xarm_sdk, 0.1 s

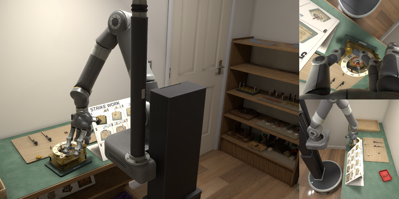R 437 116 119, 0 0 -100, -48 88 0, 20, tips 0 -24 176, 30 115 166, 0 20 178, -30 115 166. Base. Camera -746 699 842, 71 -61 -35, -65 -76 3
arm.set_servo_cartesian([437.2, 116.2, 118.7, -180.0, 0.2, -151.6])
arm.set_gripper_position(114)
arm.move_thumb(0.0, -23.7, 176.0)
arm.move_index(30.3, 114.6, 165.6)
arm.move_middle(0.0, 20.1, 177.7)
arm.move_ring(-30.3, 114.6, 165.6)
base.move(0.0, 0.0, 0.0)

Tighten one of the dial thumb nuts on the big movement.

arm.set_servo_cartesian([437.7, 117.2, 117.6, -180.0, 0.2, -176.6])
arm.set_gripper_position(33)
arm.move_thumb(0.0, -15.7, 173.0)
arm.move_index(30.3, 116.9, 164.3)
arm.move_middle(0.0, 11.0, 174.6)
arm.move_ring(-30.3, 116.6, 164.5)
